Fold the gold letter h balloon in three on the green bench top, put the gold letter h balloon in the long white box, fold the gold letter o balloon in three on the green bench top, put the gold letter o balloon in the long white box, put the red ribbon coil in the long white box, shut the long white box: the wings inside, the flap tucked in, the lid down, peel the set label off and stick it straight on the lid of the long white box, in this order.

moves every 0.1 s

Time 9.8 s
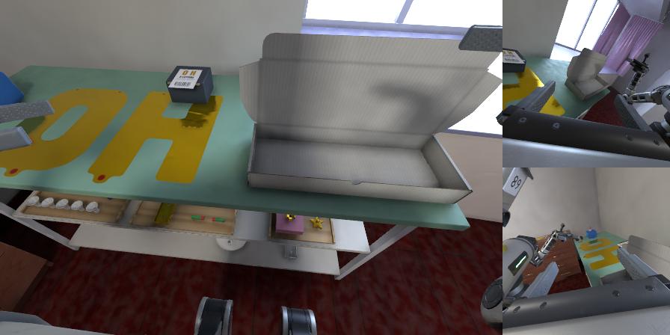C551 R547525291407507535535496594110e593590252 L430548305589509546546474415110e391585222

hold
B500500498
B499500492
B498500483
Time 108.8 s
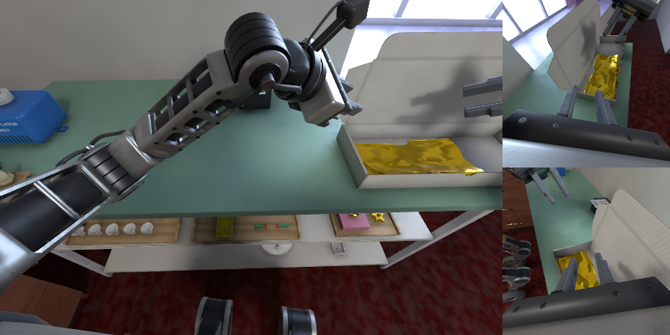C551 R592557327429556543525464590033e623556238 L544557328579550537521535409033e443572302

R460481504494516507500 L451482508492488497500
R461481505493516506500 L450482509492488497500
R461481504493516506500 L450482509492488497500
R460481504494516506505 L450482509492488497505
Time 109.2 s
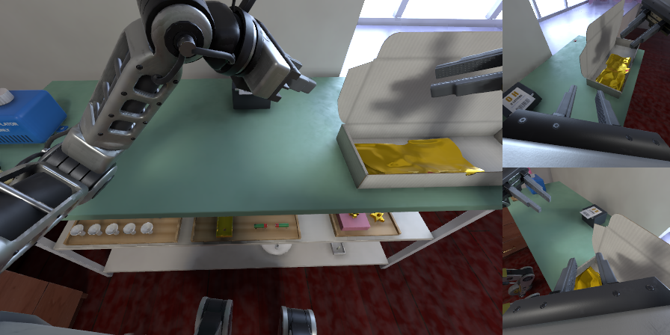C551 R572548329437555555552478582041e624554238 L519547333573551546541522411041e430571301

R461481504494516506500 L450482508492488497500
R461481504494516506503 L449482508492488498500
R461482503493516506500 L449482509491488498500e477491496
R461482503493516506500 L450481509492488497505
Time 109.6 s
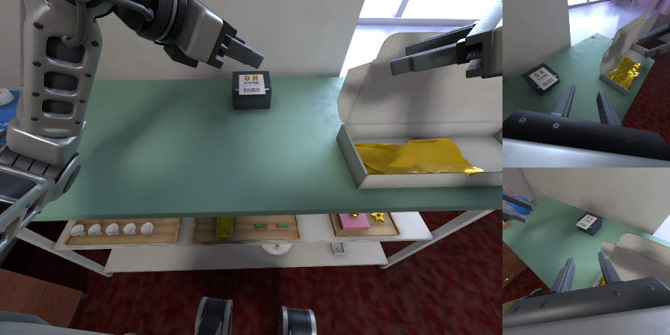C551 R557541330446555563570489571044e622552248 L499540336566554552555511417041e418567300

R461482503493516506500 L450482508492488497500
R462483502494515506500 L451483507492489497500
R475488501496510504500 L467488505495492498500
R491495501498504501503 L488495502
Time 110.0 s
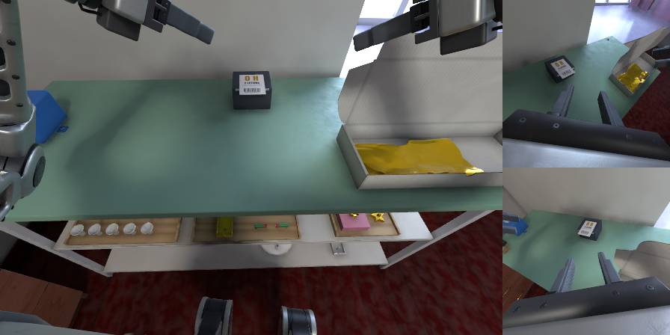C551 R541533332455557569584500555044e614549265 L480533339560557556568500427046e409562297

hold
hold
hold
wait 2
B499500502
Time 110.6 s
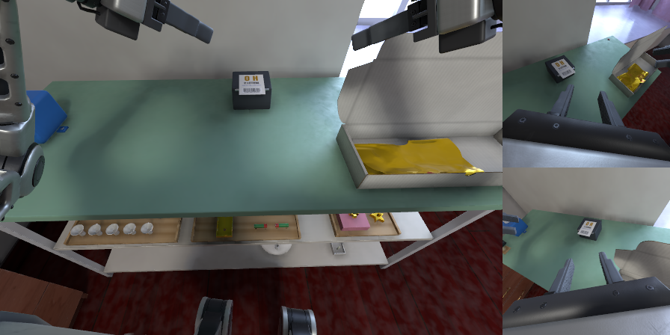C551 R541533332456557569584500555047e613549266 L480533339560557556568500427046e408562297

B498500507
B496500513
B494500518
B493500524
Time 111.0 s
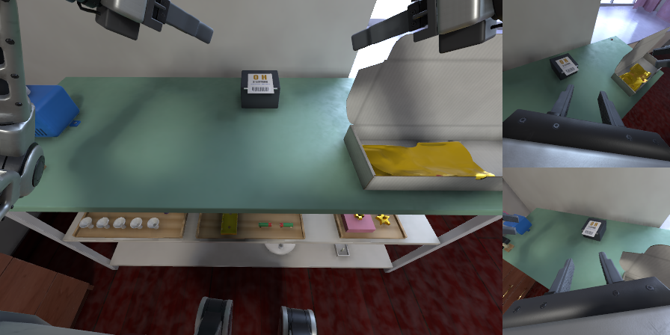C551 R541533332455557569584500555047e614549265 L480533339560557556568500427046e409562299

R499500500 L499500500 B491500529
B489500535
B488499540
B487499544
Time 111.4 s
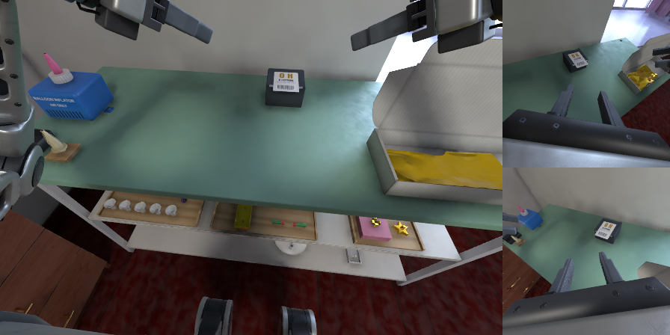C551 R541534332456557569584500555047e614549265 L480533339560557556568500427046e410562300

R500500500 B485499549
B483499554
B482499558
B481499562
